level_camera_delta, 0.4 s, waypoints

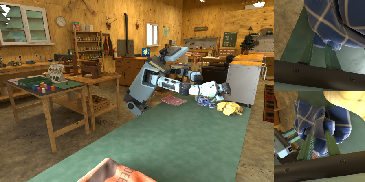R 671 509 1379, -13 71 69, 13 70 -70, 27. L 598 555 1560, -1 100 0, -32 0 -95, 25. Base. Camera 1374, 0 29 96, 100 2 0

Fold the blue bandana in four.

R499502501 L500502499500500500500 B500500500
